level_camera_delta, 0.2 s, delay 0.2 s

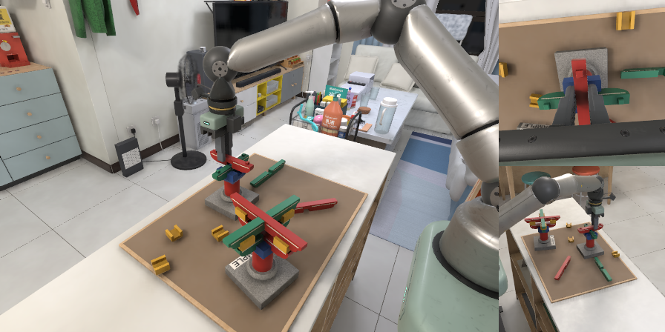R -60 355 628, 0 100 0, 59 0 81, 15. Camera 1283, 1 53 85, 100 -1 0

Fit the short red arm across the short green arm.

R501512499500500500485
